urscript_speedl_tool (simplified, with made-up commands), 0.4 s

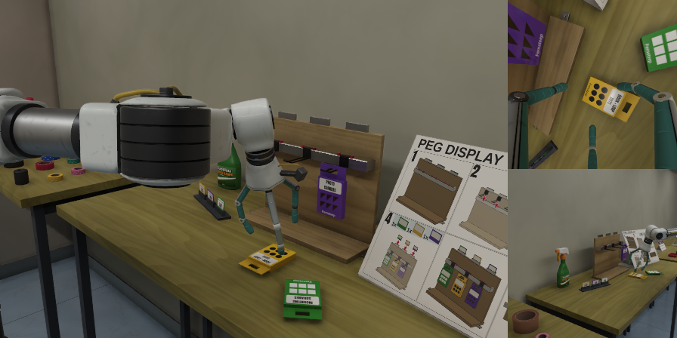R 55 417 929, 18 94 29, -76 32 -57, 108, tips 0 -60 199, 52 30 199, -52 30 199. Base. Camera 485, 0 27 96, 100 -1 0

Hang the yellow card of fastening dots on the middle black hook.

speedl(in_tool([0.001, 0.009, 0.022, -0.50, 0.13, -0.22]), a=5)
rq_move(97)
set_thumb([0.000, 0.000, 0.000])
set_index([0.000, 0.000, 0.000])
set_middle([0.000, 0.000, 0.000])
set_base([0.000, 0.000, 0.000])
